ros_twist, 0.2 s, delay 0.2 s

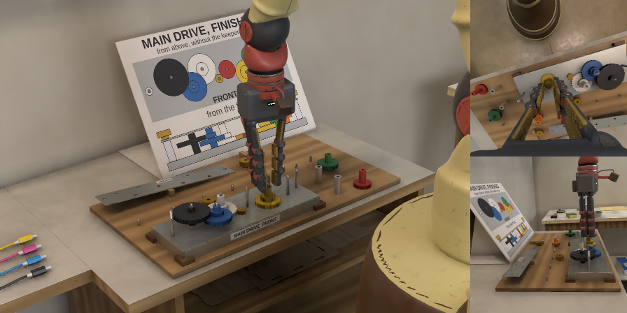R 495 -162 92, 0 0 -100, 53 85 0, 21. Camera -222 885 732, 54 -72 -43, -81 -59 -3

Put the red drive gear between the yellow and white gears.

twist: {linear: {x: -0.043, y: -0.094, z: 0.047}, angular: {x: -0.01, y: -0.02, z: 0.24}}
gripper: {position: 0.031}
